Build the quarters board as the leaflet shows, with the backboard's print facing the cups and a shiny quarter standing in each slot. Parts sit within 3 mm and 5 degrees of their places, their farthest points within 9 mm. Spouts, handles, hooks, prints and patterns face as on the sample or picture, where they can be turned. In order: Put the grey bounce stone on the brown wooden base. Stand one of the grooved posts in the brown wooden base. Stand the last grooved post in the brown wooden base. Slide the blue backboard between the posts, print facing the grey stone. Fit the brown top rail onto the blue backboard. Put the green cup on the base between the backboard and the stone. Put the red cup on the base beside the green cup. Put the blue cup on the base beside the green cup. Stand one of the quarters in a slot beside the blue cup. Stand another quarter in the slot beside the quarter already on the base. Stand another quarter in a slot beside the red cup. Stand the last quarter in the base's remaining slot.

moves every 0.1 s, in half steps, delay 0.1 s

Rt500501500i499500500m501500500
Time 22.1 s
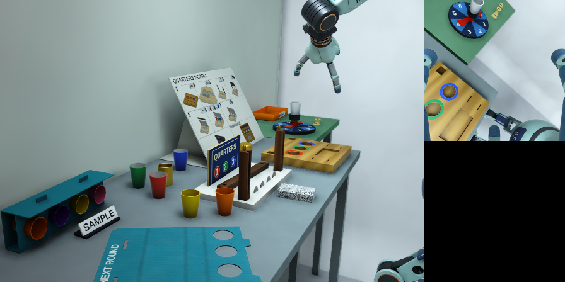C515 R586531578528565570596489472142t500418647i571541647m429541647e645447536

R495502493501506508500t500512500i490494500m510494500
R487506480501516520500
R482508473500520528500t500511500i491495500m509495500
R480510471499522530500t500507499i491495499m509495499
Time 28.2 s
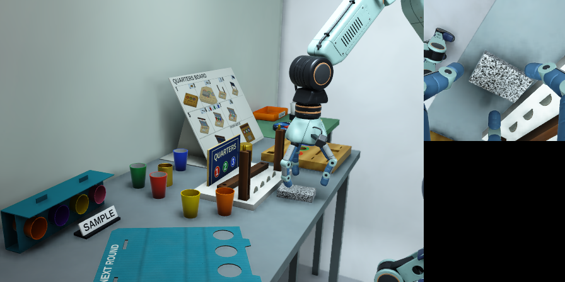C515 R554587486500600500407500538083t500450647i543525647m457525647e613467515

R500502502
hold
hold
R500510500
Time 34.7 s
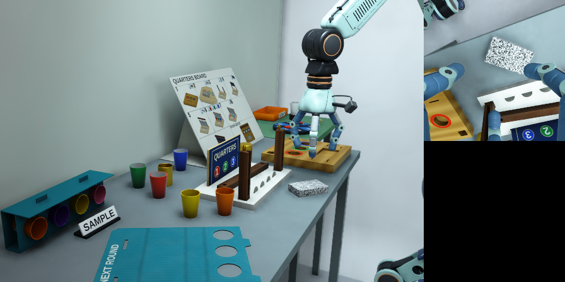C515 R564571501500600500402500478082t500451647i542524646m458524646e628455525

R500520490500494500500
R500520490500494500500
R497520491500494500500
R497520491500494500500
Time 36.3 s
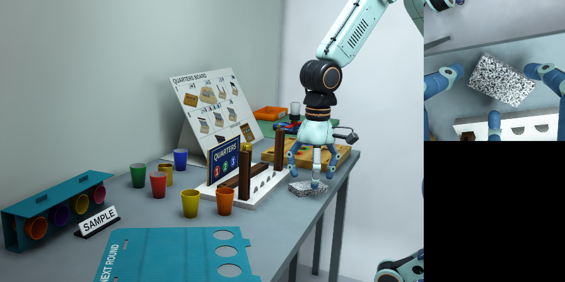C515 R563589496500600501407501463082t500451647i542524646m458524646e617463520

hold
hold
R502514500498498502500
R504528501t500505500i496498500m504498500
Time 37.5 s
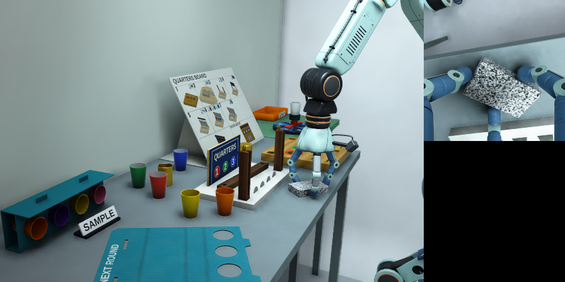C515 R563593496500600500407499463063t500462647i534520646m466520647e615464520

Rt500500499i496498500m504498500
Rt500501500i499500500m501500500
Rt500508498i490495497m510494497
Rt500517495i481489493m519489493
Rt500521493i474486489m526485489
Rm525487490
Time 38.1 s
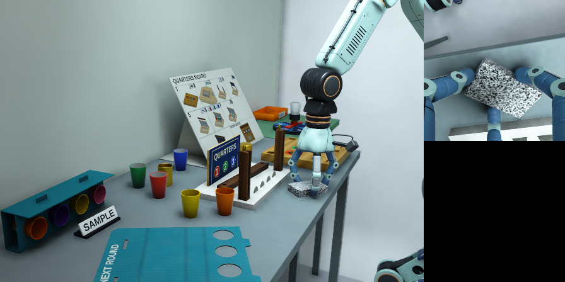C515 R563593496500600500407499463055t500466646i531517646m468517646e615464520

Rt500515495i475488490m525489490
Rm525490490
Ri475489490
hold
R500496500
R500486500i474490490m526491490
R502468502
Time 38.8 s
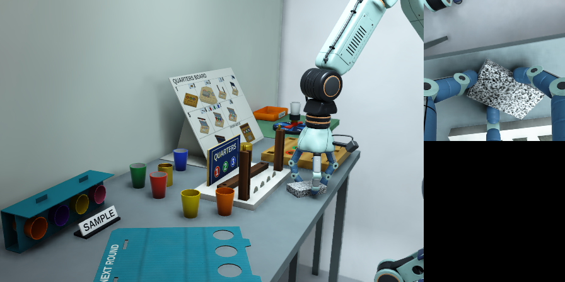C515 R563593496499600500407499463051t500469645i531516646m469516646e615464520

R505440509500494500500
R509420520500488500500
R517414537500484500500
R524424554500480500500
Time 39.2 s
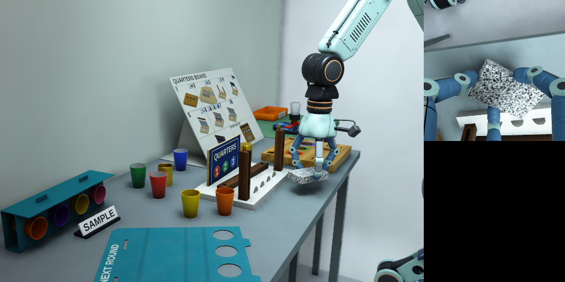C515 R564582498500600500409499459051t500470645i531516646m470517646e622459522

R530442569500478500500i473490489m526491490
R533458578500478500500
R534470582500478500500
R536478584502478500500
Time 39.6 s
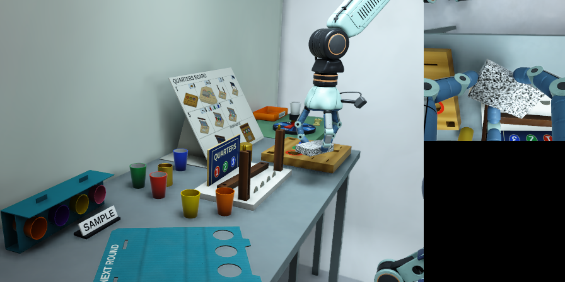C515 R570569512499600499417499445051t500470645i531517646m469517646e635451530

R537484587502478500500i472491489m527491490
R537488587500478498500
R537490589500478498500
R537494587500478500500m528491489
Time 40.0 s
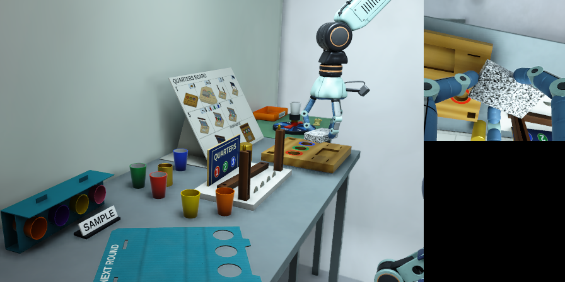C515 R579566531500600499427499432051t500470645i531517646m469517646e645447535

R537502587502478500500
R536512584502478500500
R533528578500480500500
R530546569500480500500t500512496m529492489
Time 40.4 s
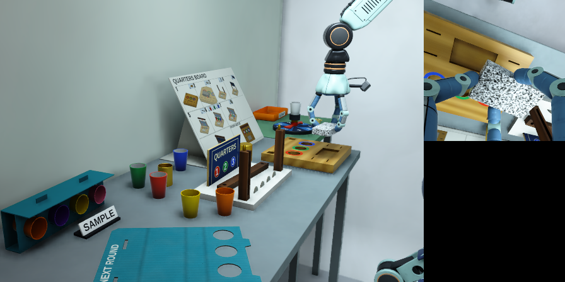C515 R587567549500600499439499421051t500471645i531518646m469517646e650445538

R521568550502482500500
R512576530502488500500
R506550513t500511496i473491489m528492489
hold
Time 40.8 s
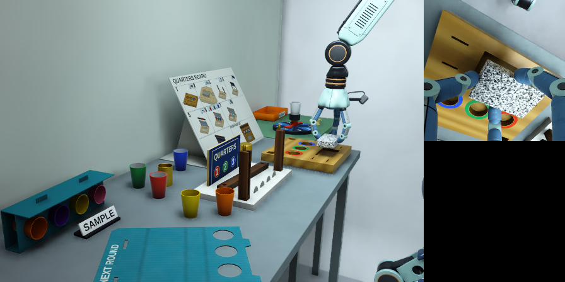C515 R592581561500600499450499414051t500471645i531518646m469518646e642449543

hold
hold
R500504500494500515500
R502508500490500527500
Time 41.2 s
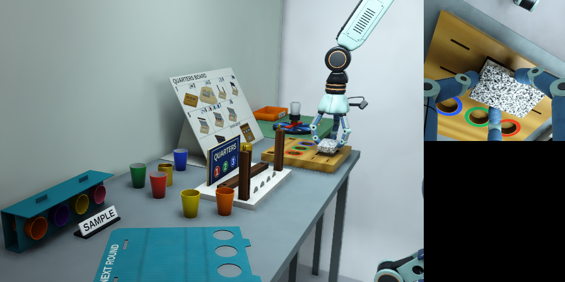C515 R592583561500600500450499413051t500471645i531518646m470518646e640450544

R505508505495502521500t500510497i472492489m528492489
R504508503
R502506500
R502502500
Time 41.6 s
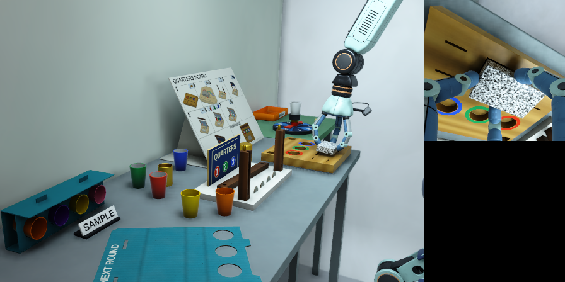C515 R592585561486599496450490414051t500471645i531518646m470518646e642449544

R506498501t500509497m529493489
hold
R502500498499498494500m528493489
R498502500500498486500i472493489
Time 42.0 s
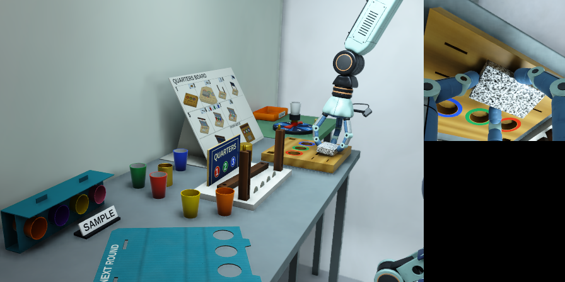C515 R593586562486599496450490414051t500471645i531518646m470519646e642449545

R496504499500500484500t500508497
R496504499500500484500m529493489
R496504499m528493489
R496502499501500496500i471493489
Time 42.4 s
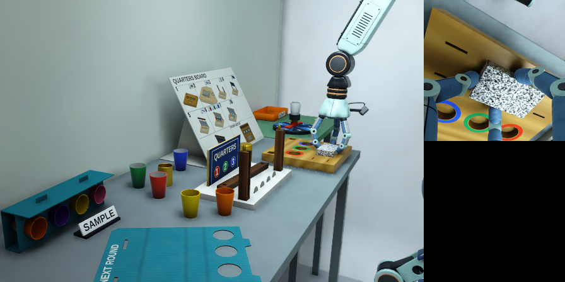C515 R592587562497600496450495414051t500471645i531519646m469519646e638451546

R498500500m528494489
Rt500507497
hold
hold
Rt500507498
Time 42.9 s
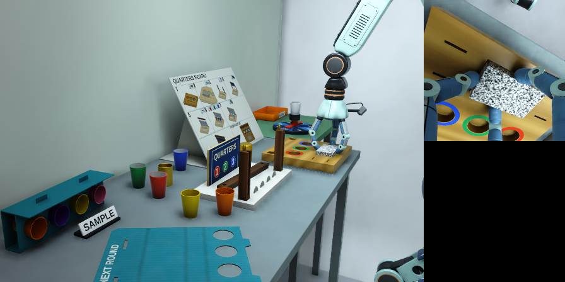C515 R592588561499600496450496414052t500471645i531519646m470519646e637452546

hold
R500500500
Ri471494489
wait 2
R500502500t500503499i485495496m514495496
Rt500499500i500499500m501500500
